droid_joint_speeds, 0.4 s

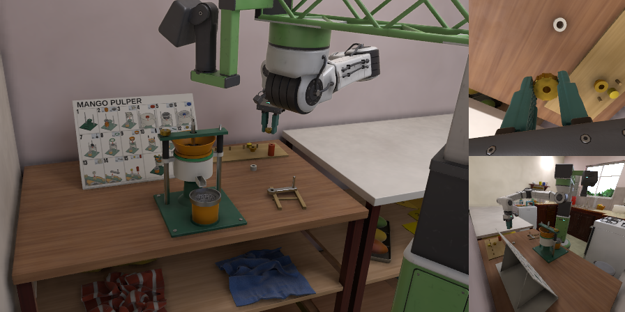R joints 98 92 -103 90 -88 77 -108, 638 -396 156, 1 -1 -100, 99 17 0, 28. Torso joints 405. Base. Camera -175 910 703, 55 -74 -40, -79 -61 4

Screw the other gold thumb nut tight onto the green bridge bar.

[0.00, 0.19, 0.16, 0.69, 0.06, 0.09, -0.64, 0.99, 0.000, 0.000, 0.000, 0.000]
